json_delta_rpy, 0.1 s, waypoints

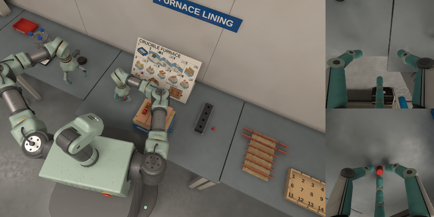R 514 70 802, 0 0 -100, -100 -1 0, 30, tips 0 -23 146, 20 11 146, -20 11 147. L 525 357 941, 0 0 -100, 29 -96 0, 90, tips 0 54 147, 46 -27 147, -46 -27 147. Base. Camera -88 -235 1953, 45 4 -89, 19 -98 6

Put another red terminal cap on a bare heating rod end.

{"right": {"position": {"x": 0.2, "y": -0.1, "z": -2.5}, "rotation": {"roll": 0.3, "pitch": 0.2, "yaw": 0.0}, "thumb": {"thumb_x": 0.0, "thumb_y": -0.1, "thumb_z": 0.0}, "index": {"index_x": -0.6, "index_y": -0.3, "index_z": 0.1}, "middle": {"middle_x": -0.5, "middle_y": -0.1, "middle_z": 0.2}}, "left": {"position": {"x": 0.0, "y": -0.2, "z": 0.1}, "rotation": {"roll": 0.2, "pitch": 0.1, "yaw": 0.0}, "thumb": {"thumb_x": 0.0, "thumb_y": 0.6, "thumb_z": 0.0}, "index": {"index_x": 0.1, "index_y": -0.1, "index_z": -0.1}, "middle": {"middle_x": -0.1, "middle_y": -0.1, "middle_z": -0.1}}, "base": {"forward": 0.0, "left": 0.0, "turn_left": 0.1}}
